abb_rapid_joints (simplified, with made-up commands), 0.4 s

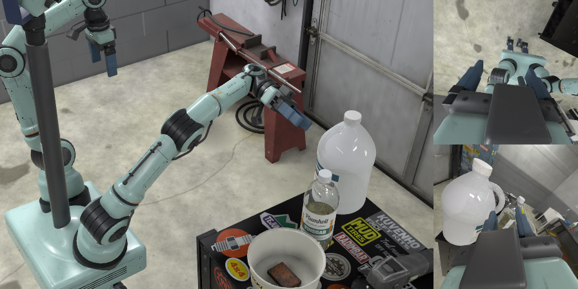R joints -10 36 7 59 -107 109 55, 487 -368 1275, -6 -99 -11, -77 -3 64, 41. L joints 10 -16 36 83 -11 114 19, 187 173 1303, 0 0 -100, 0 -100 0, 94. Torso joints 337. Camera -399 -1193 2138, 47 63 -62, 80 -59 0
T_ROB_R: MoveAbsJ [-9.9,36.0,7.1,58.5,-107.0,109.2,55.1], v10, fine, tool0;
T_ROB_R: g_MoveTo 40.9;
T_ROB_L: MoveAbsJ [10.2,-16.4,36.2,83.0,-11.5,114.2,19.4], v10, fine, tool0;
T_ROB_L: g_MoveTo 94.0;
Set_torso [337.0];

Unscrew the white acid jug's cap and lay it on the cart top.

T_ROB_R: MoveAbsJ [-11.2,43.1,0.3,49.3,-109.7,108.3,55.8], v100, fine, tool0;
